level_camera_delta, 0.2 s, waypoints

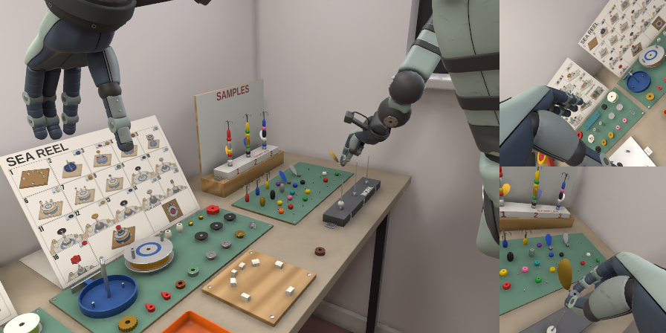R 237 352 935, -43 90 5, 9 -1 100, 1, tips 13 31 104, 13 50 105, 5 38 53, -8 36 47. L -152 96 347, 1 100 0, 81 -1 -59, 81, tips 13 10 103, 18 -89 104, 3 -89 105, -11 -90 102. Base. Camera 1294, -1 36 93, 100 3 0

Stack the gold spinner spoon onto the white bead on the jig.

R502508492499500499499t501504499i501495498m500500501r500500501 L500500501501500500500 B501500501
